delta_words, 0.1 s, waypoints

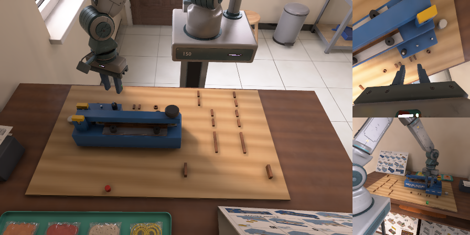R -195 533 557, 0 100 0, -94 0 35, 32. Base. Camera 646, 2 77 63, 100 -3 0

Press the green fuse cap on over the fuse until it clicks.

R left 4 down 25 away 58 tipaway 0 B500500500
